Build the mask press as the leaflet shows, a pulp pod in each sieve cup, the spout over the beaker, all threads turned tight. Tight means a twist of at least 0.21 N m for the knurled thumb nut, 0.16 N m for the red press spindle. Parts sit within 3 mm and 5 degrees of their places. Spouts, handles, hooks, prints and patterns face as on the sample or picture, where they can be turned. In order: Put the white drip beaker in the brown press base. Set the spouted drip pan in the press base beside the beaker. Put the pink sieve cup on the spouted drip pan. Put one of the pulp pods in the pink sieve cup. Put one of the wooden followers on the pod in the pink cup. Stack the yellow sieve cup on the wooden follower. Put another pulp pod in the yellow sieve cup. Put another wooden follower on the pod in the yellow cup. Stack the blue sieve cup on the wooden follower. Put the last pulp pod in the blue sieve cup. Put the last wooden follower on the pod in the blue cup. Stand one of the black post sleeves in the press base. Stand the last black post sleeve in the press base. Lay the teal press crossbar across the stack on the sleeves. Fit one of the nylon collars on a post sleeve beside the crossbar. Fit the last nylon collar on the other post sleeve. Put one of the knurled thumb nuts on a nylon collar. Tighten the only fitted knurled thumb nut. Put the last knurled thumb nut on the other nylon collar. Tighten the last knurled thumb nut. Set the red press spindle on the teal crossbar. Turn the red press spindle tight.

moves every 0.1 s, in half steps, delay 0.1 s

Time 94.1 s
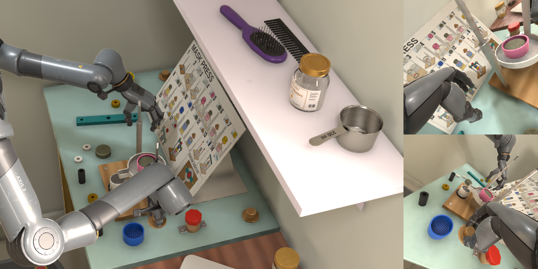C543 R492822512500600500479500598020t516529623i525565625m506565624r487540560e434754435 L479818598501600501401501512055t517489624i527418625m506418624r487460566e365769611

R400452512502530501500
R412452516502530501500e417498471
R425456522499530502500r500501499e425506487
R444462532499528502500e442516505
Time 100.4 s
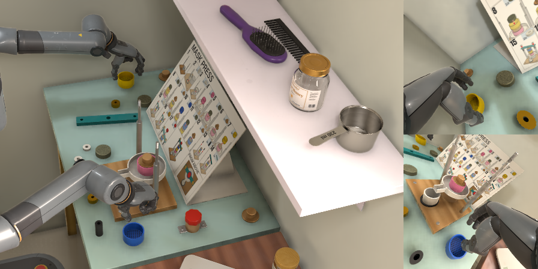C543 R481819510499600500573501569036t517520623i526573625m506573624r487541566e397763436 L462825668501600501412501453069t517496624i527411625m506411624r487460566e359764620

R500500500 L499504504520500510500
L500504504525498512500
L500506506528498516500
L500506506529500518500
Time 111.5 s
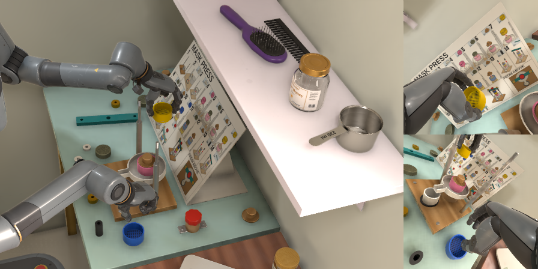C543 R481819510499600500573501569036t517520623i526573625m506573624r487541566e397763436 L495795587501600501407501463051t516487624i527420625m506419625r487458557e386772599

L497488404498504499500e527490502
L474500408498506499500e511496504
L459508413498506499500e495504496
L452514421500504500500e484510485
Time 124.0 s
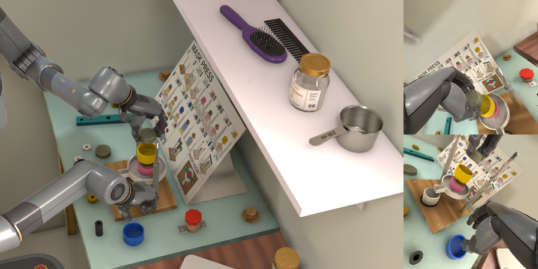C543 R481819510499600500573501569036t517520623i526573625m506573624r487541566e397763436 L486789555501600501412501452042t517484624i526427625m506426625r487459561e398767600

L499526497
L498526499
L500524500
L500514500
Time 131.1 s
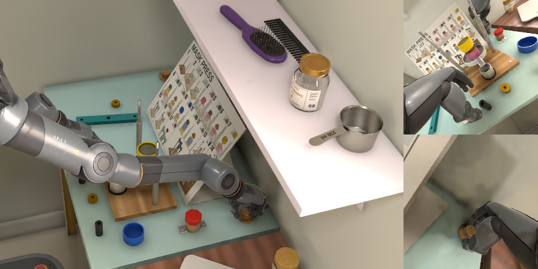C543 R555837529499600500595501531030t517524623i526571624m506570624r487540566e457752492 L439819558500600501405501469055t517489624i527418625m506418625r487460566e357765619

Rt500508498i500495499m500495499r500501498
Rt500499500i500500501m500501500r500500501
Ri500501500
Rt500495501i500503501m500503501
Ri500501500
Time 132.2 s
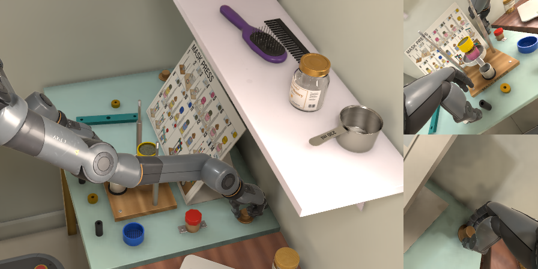C543 R555837529499600500595501531027t517525623i525568625m506569625r487540567e457752492 L439819558500600500405501469055t517489624i527418625m506418625r487460566e357765619

Rt500506499i500496499m500498499r500500499
Rt501513497i499493498m500495498r500500497
Rt501516495i499492497m500495497
Rt501512497i500494498m500496498r500500497
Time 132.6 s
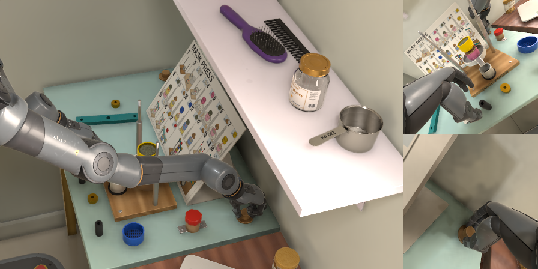C543 R555837529499600500595501531021t517527624i525565625m506565624r487540566e457752492 L439819558500600500405501469055t517489624i527418625m506418625r487460566e357765619

R500490500t502512497i499492498m500494498r500500497
R499470502r500500497
R499442502r500500497
R497416501
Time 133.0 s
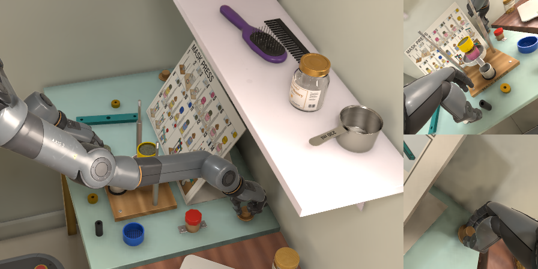C543 R555834529499600500595501531020t517528623i525565625m506565624r487540562e456754489 L439819558500600500405501469055t517489624i527418625m506418625r487460566e357765619

R500398500t501513497r500500497
R499392502t501515496i499491498m500494498
R501388503t502517495i499490497m500493497r500501498
R499388502t502518495m500492497e512492475
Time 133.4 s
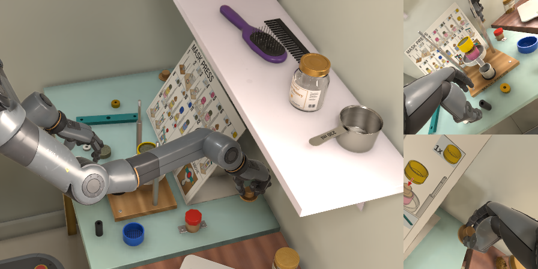C543 R555811529499600500595501531020t517528623i525565625m506565624r487540558e453757481 L439819558500600500405501469055t517489624i527418625m506418625r487460566e357765619

R493394506t502517495r500501499
R482408508m500493498r500501499
R467424513
R450444519
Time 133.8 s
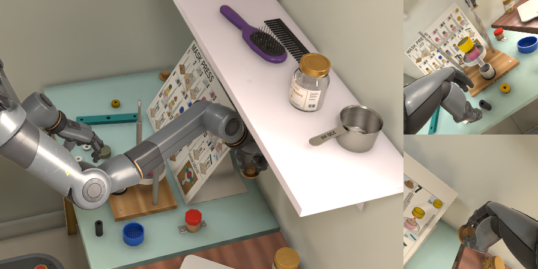C543 R553792530499600500595501531020t516528623i525564625m506564624r487541557e455756477 L439819558500600500405501469055t517489624i527418625m506418625r487460566e357765619

R431466526
R412486532
R400498535
R395506538t503516495r500501499
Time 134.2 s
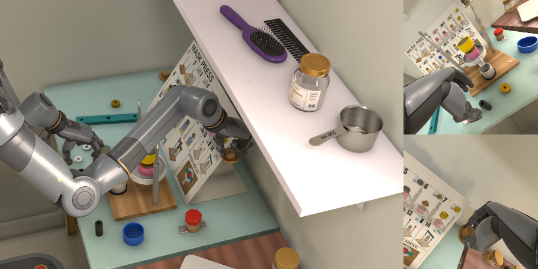C543 R537783536500600500595501531020t516528623i525565625m506564624r487542557e449761475 L439819558500600500405500469055t517489624i527418625m506418625r487460566e357765619

R393510537
R392510539
R392510539
R392508539e450520495
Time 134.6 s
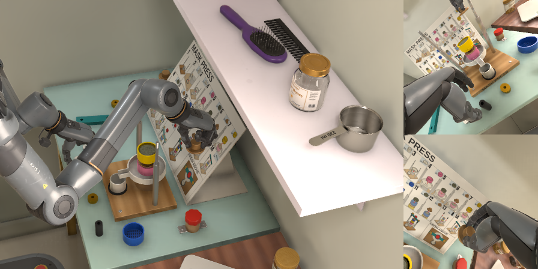C543 R517784543500600500595500531020t517528623i525565625m506564624r486543556e436769475 L439819558500600500405501469055t517489624i527418625m506418625r487460566e357765619

R393510537e463512485
R398510535e473508483
R415514529t502517495e474508490
R442518520
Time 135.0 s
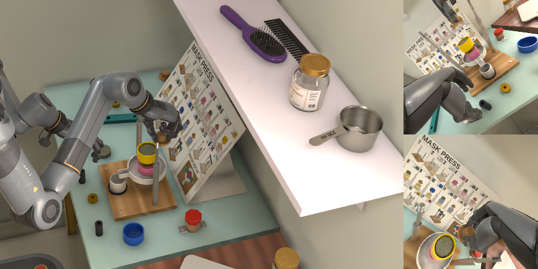C543 R495786551500600500595500531020t517528623i525565625m506564624r486543556e428772473 L439819558500600500405501469055t517489624i527418625m506418625r487460566e357765619

R469520513
R484520507
R492520503
R493522501
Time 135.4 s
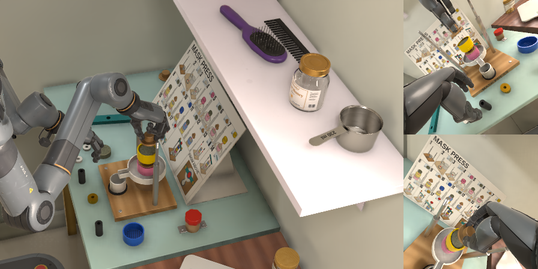C543 R486790554499600499595501531020t517528623i525565625m506564624r486543556e424773472 L439819558500600500405501469055t517489624i527418625m506418625r487460566e357765619

R496524500
R498526499
R500520500
hold
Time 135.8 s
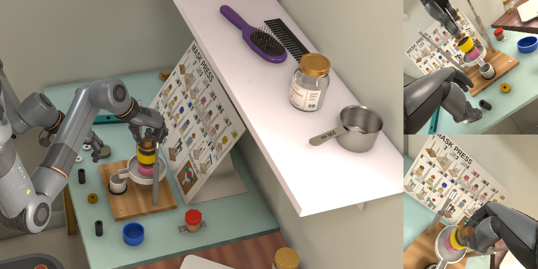C543 R485795554499600499595501531020t517528623i525565625m506564624r486543556e422773471 L439819558500600500405501469055t517489624i527418625m506418625r487460566e357765619

R500502500
hold
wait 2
R501506498
R501510498
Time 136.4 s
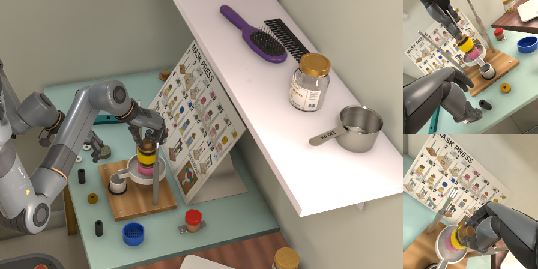C543 R485796554499600499595501531020t517528623i525565625m506564624r486543556e422773471 L439819558500600500405501469055t517489624i527418625m506418625r487460566e357765619

R501512498
R500510500
R500510500
R500508500
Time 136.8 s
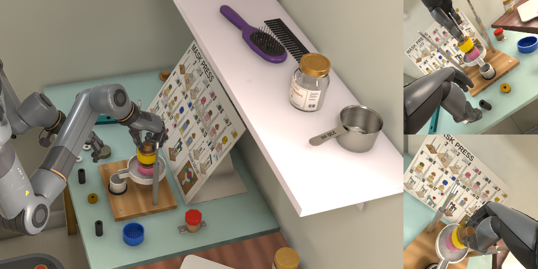C543 R485799554499600499595501531020t517528623i525565625m506564624r486543556e421773470 L439819558500600501405501469055t517489624i527418625m506418625r487460566e357765619

hold
hold
R500502500t501513497i499492498m500495498 L501486503500498500500
Rt500504499i500497499m500498499 L502476512500494500500
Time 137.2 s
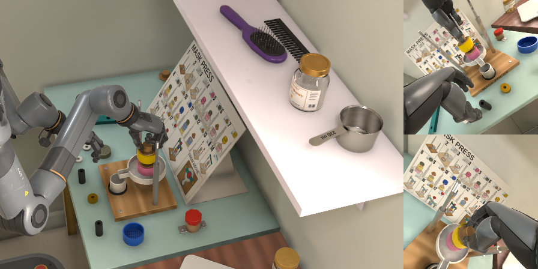C543 R485799554499600499595501531020t517528623i525565625m506564624r486543556e421773470 L439819558500600501405501469055t517489624i527418625m506418625r487460566e357765619

Rt500499500i500501500m500501500 L506484535500484500500
Rt500499500i500502500 L507498557500474500500e488490513
Rt500499500i500502500m500502500 L510506573500468500500e486490514
R500500500t500498500i500503500m500503500 L509510579500466500500e486492509
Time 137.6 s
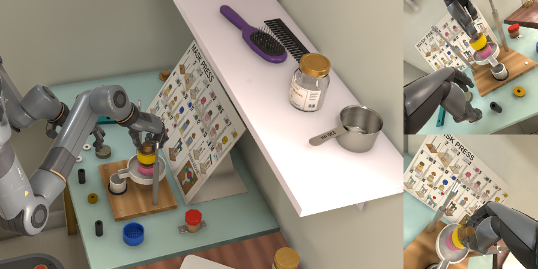C543 R485799554499600499595501531023t517526623i525566625m506566624r486543556e421773470 L441816567501600500410501456055t517489624i527418625m506418625r487460566e355763620

R500482500t500494500i501507500m500507500r500499502 L510510577502466501500e487494506
R498462499t500489500i501514500m500512500r500499505 L509510570502468501500e490494503
R487450490500504500500t500485500i502516500m500515500r500500506 L507508552500476500500
R470452477500512500500t500483500i502516500m500517500r500499505 L504506534501484498500
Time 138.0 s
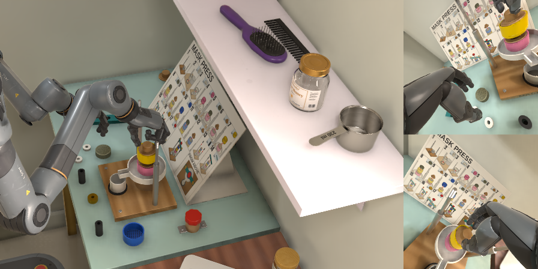C543 R485794554499600499595501530040t517519623i526576625m506575624r487542559e421773471 L443818583500600500423500436055t517489624i527418625m506418625r487460566e352762622

R446472461501522498500t500488500r500499505 L502502516503492499500
R428496448501528498500r500499504e440508467
R432518438500528500500r500499503e434502454
R449532434499526502500r500499502e436496449 L499500497500500500500
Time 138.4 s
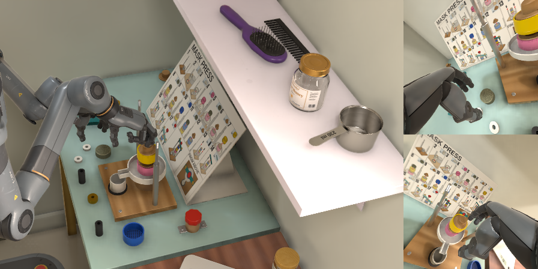C543 R473790545500600500599500515067t517505623i527589625m506589624r487541565e413775467 L443819586501600501427501432055t517489624i527418625m506418625r487460566e352762622

R478548431499520502500 L500500500
R502560430499512502500
R521566426500508500500
R528570425500506500500
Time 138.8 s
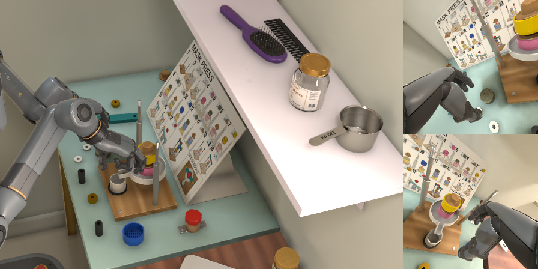C543 R469801530500600500600500502068t517504623i527589625m506589624r487540566e402773455 L443819586501600501427501432055t517489624i527418625m506418625r487460566e351762622

R530572424498504499500
R532572426498504499500e492476449
R530570430500504500500
R527564438500504500500
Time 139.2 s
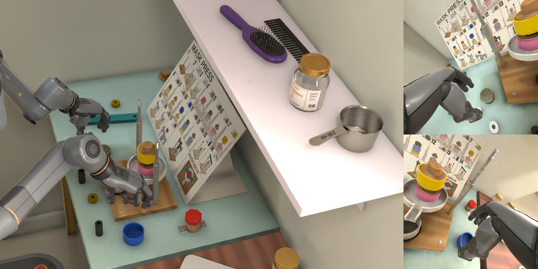C543 R476816514500600499600500498068t517504623i527589625m506589624r487540566e398768443 L443819586501600501427501432055t517489624i527418625m506418625r487460566e351762622

R518554460
R507542481500502500500
R502522494
R500506500
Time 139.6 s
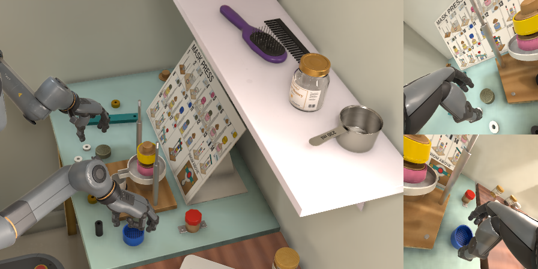C543 R479826506499600499600501497068t517504623i527589625m506589624r487540566e397765439 L443819586501600501427501432055t517489624i527418625m506418625r487460566e351762622

hold
hold
hold
R500510500
R500518500
